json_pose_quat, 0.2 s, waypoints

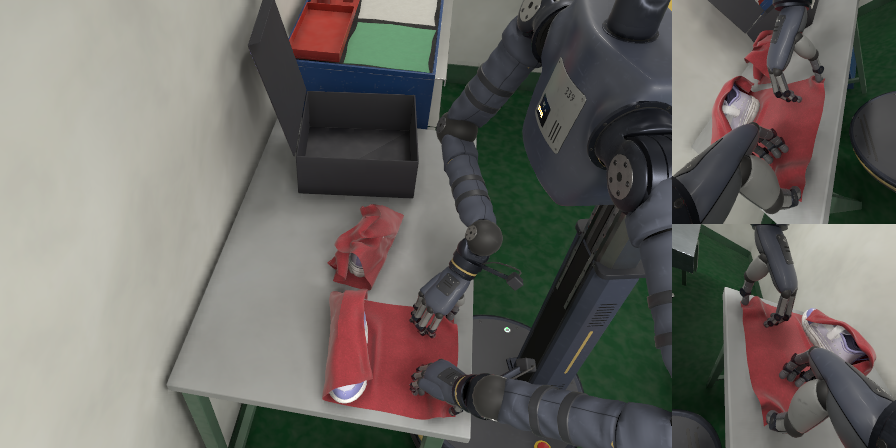R 274 116 14, 0 1 -100, 80 60 1, 50, tips 15 12 124, 21 75 125, 4 79 125, -13 77 122, -27 89 109. L 301 278 14, 1 -1 -100, -52 86 -1, 51, tips 14 -13 124, 21 -79 125, 5 -79 125, -12 -76 121, -27 -78 109. Base. Camera 534 762 1055, -4 -67 -74, -100 5 0
{"right": {"position": [0.274, 0.116, 0.014], "rotation": [0.001, 0.445, 0.896, 0.003], "gripper": 0.050, "thumb": [0.015, 0.012, 0.124], "index": [0.021, 0.075, 0.125], "middle": [0.004, 0.079, 0.125], "ring": [-0.013, 0.077, 0.122], "little": [-0.027, 0.089, 0.109]}, "left": {"position": [0.301, 0.278, 0.014], "rotation": [0.002, -0.269, 0.963, -0.005], "gripper": 0.051, "thumb": [0.014, -0.013, 0.124], "index": [0.021, -0.079, 0.125], "middle": [0.005, -0.079, 0.125], "ring": [-0.012, -0.076, 0.121], "little": [-0.027, -0.078, 0.109]}, "base": [0.000, 0.000, 0.000]}

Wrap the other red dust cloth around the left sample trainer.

{"right": {"position": [0.276, 0.118, 0.012], "rotation": [0.001, 0.445, 0.895, 0.003], "gripper": 0.041, "thumb": [0.015, 0.017, 0.124], "index": [0.021, 0.071, 0.125], "middle": [0.004, 0.074, 0.125], "ring": [-0.013, 0.071, 0.122], "little": [-0.027, 0.091, 0.109]}, "left": {"position": [0.302, 0.277, 0.012], "rotation": [0.001, -0.269, 0.963, -0.006], "gripper": 0.042, "thumb": [0.015, -0.018, 0.125], "index": [0.021, -0.074, 0.125], "middle": [0.004, -0.074, 0.125], "ring": [-0.012, -0.071, 0.121], "little": [-0.027, -0.075, 0.109]}}
